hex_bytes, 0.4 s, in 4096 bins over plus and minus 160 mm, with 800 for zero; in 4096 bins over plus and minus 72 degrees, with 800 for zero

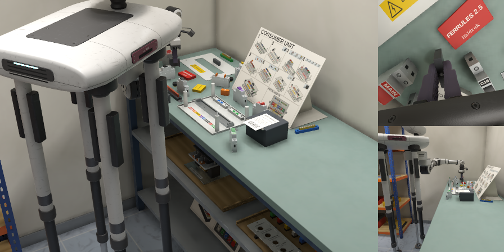R -93 1007 2385, 0 100 1, 14 1 -99, 10. Base. Camera 1077, -1 50 87, 100 3 0

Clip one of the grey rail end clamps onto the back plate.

8AFBCA5947FB800779FFF800800800
